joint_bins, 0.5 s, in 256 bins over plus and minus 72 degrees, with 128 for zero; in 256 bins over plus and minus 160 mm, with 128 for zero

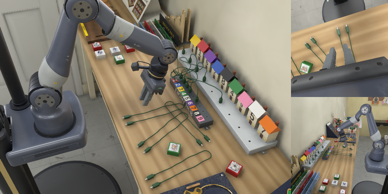R joints 9 33 91 -4 77 -10, 405 -72 968, -37 -1 -93, -4 100 1, 22. Torso joints 511. Base. Camera 117 -913 1848, 24 68 -70, 94 -33 0

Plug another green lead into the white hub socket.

128 139 127 125 128 131 51 128 128 128 128
